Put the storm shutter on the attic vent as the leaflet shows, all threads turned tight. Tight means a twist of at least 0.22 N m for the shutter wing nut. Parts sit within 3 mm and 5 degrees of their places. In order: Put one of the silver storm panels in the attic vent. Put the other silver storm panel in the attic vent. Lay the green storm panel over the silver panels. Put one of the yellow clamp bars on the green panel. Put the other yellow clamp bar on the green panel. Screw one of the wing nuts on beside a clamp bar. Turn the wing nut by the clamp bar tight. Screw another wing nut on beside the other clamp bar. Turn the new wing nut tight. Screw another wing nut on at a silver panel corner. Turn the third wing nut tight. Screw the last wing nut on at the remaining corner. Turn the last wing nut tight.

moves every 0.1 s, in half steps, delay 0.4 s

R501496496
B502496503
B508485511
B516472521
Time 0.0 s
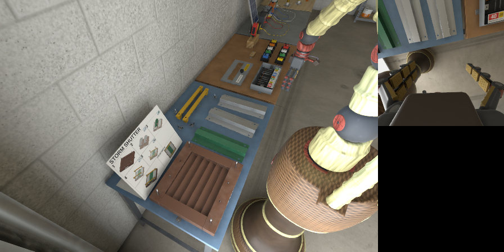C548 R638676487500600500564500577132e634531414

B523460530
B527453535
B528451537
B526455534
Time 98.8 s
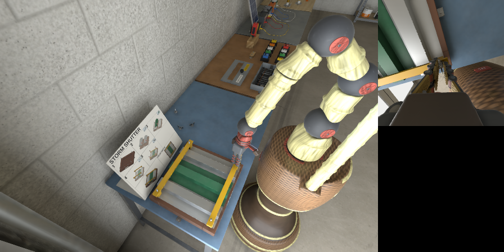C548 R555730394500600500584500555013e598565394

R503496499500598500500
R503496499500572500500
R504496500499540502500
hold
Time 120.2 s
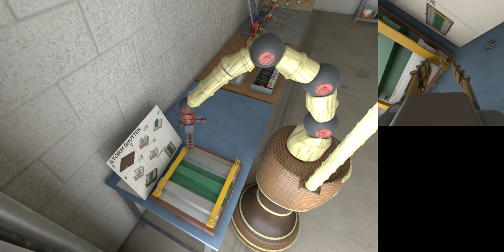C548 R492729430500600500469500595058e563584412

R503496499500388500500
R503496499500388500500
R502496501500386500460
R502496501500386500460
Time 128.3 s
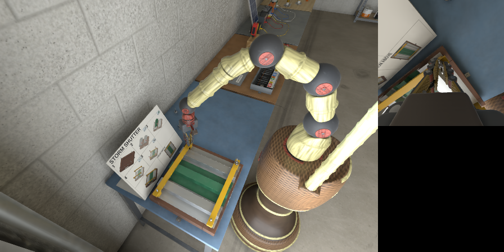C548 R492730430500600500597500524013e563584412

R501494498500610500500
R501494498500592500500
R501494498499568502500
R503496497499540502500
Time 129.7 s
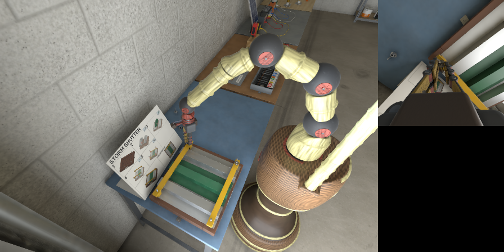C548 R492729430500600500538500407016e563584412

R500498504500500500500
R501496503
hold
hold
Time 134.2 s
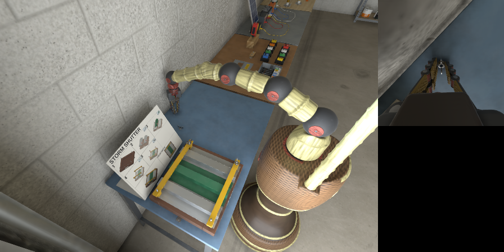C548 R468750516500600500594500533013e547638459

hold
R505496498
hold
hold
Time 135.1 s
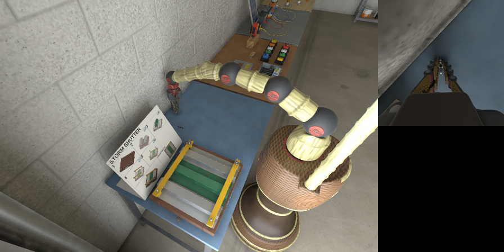C548 R469750516500600500594500533012e547638459

R543436399498464499500
R544436397499462497500
R541438394499460497500
R538440390499458497500
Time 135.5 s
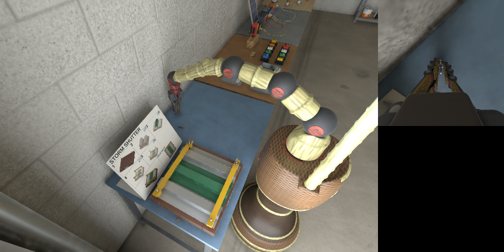C548 R473743505499600500589501545012e551618451

R532444385498454499500
R523448381498450499500
R511454378497446497500
R501460376497442497500
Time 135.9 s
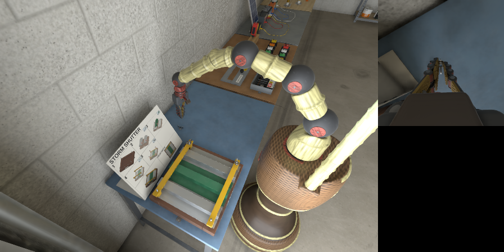C548 R482731483499600501573500568012e558598437

R490468376498438499500
R481474377498434499500
R473480375498432499500
R464488376498432499500
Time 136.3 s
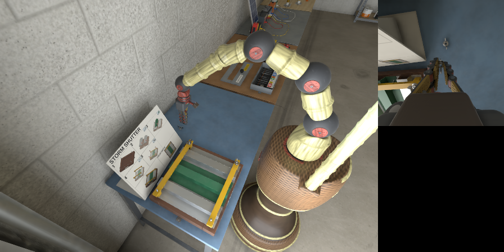C548 R486721458499600501543500590012e563586423

R456492379498430499500
R454496380498430499500
R454496380497430501500
R454496380499430502500
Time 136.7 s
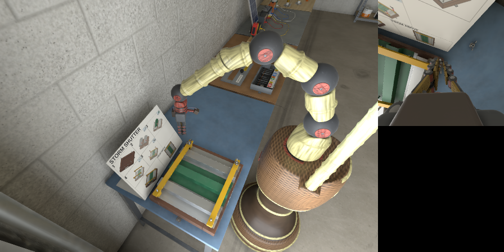C548 R481717432500600501497499600012e562583410

R455496383499430502500
R453496382497430501500
R453496382497430501500
R455496381497430501500
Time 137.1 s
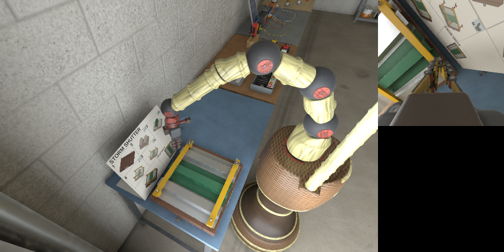C548 R471717406500600500448500586012e556586398

R456496383499432502500
R459498389499436502500
R465496409499446502500
R476496435497460501500
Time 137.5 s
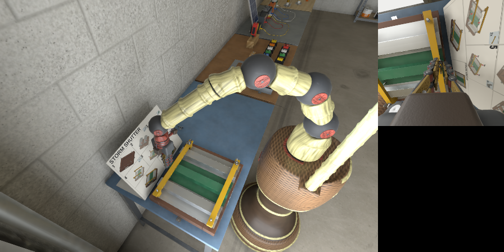C548 R461716381500600500413500549012e550593386

R488494467497478501500
hold
R502494501
hold
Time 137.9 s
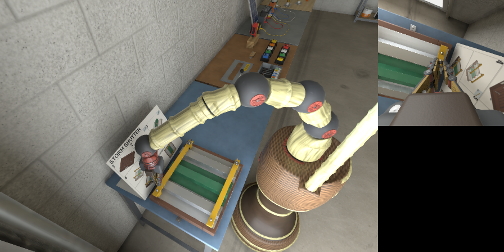C548 R452717359500600501400500508012e545600376

hold
hold
hold
R503496503
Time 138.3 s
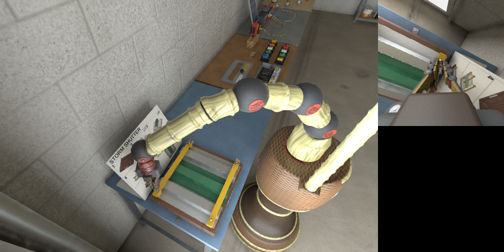C548 R451716357500600500400500501012e544600376

hold
hold
hold
R504506502
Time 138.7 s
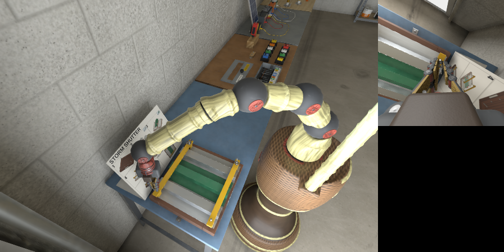C548 R451717356500600500400500502012e544600376

R505518504
R507524505
R507522505
R506520502
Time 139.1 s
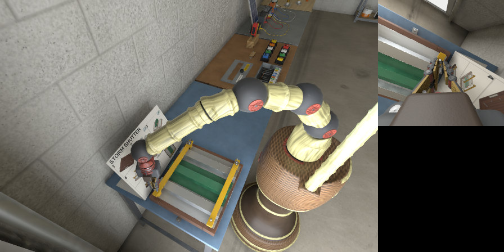C548 R451717357500600500400500502012e544601376

R504518502
R502512501
R502508501
R504506502
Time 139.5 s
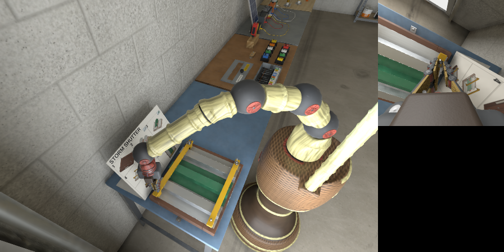C548 R451723358500600500400500502012e543603376

R504506502
R502506501
hold
hold
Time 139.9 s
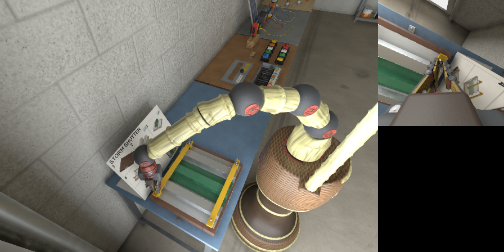C548 R451725358500600500400500502012e542605376

hold
R502500501
R502506501500502500500
R502508501500512500500
R502504501500526500500
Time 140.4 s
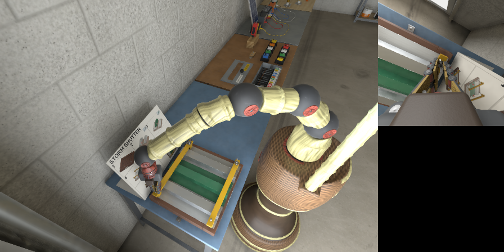C548 R451727358500600500400500502012e542605376

R502502501501548503500
R502502501501572503500
R502500501499592502500
R502500501500606500500
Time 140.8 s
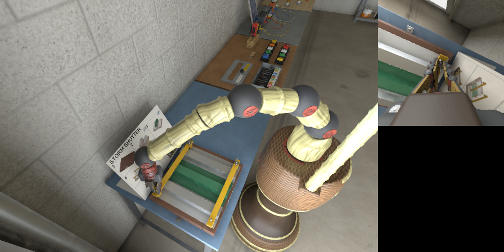C548 R451728358501600500401501511012e541607376

R502500501500614500500
R502500501499614502500
R502498501499614502500
R502498501499614502500
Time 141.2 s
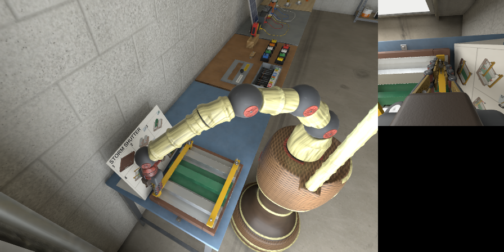C548 R451728358500600500425500567012e541607376

R502498501499616502500
R502496501499616502500
R502496501499614502500
R502496501499614502500
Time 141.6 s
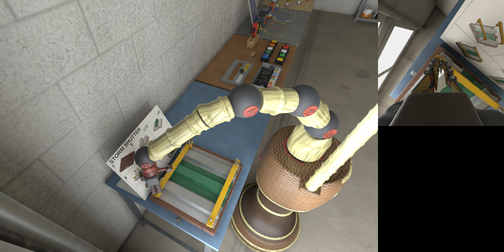C548 R451728358500600500498500600012e541606376

R502496501501614503500
R503496499502614501500
R501496498500616500500
R501496498499616502500
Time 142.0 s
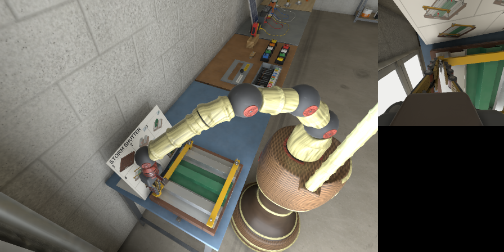C548 R452728358500600500572500569012e541606376

R500496500499614502500
R500496500499614502500
R500496500501614503500
R500496500501612503500
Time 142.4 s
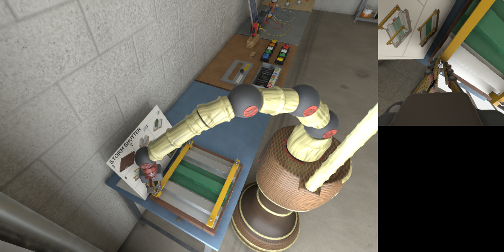C548 R452728358501600500600499493012e541606376

R500496500499592502500
R500496500499568502500
R500496500499538502500
hold
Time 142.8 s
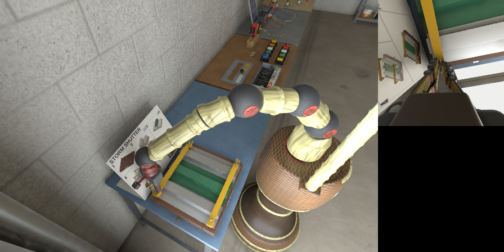C548 R452728358500600500564500423012e541606375

hold
R500496500500496500540
R500496500500492500540
R500496500499486502540
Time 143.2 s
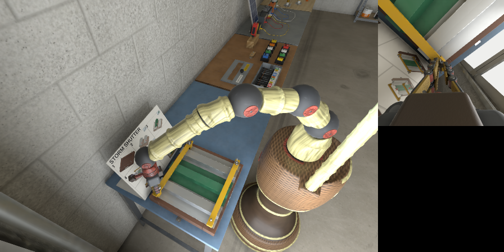C548 R452728358500600500536500407012e541606376

R500496500499482502540
R504496500500472500540
R506494501500460500536
R506494501499444502500
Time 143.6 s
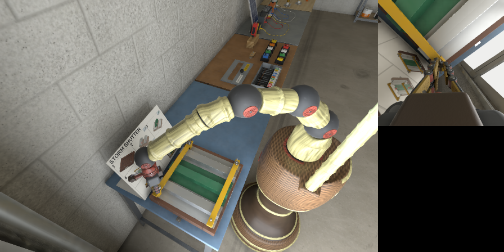C548 R451729357500600500541500409016e541606376

R504494502499428502500
R504496502500410500500
R504496502500396500500
R504498502500390500500
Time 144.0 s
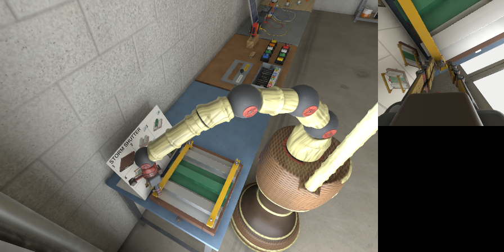C548 R451728357500600500566500425048e541606376

R504496502500388500500
R504496502500388500500
R504494502500388500500
R504496502500388500500
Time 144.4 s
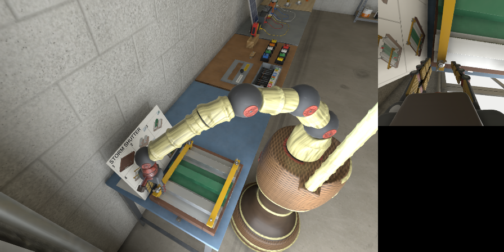C548 R451729357500600500599500487058e542606376

R502496501500388500500
R502496501500388500500
R502496501500388500500
R502496501500388500500
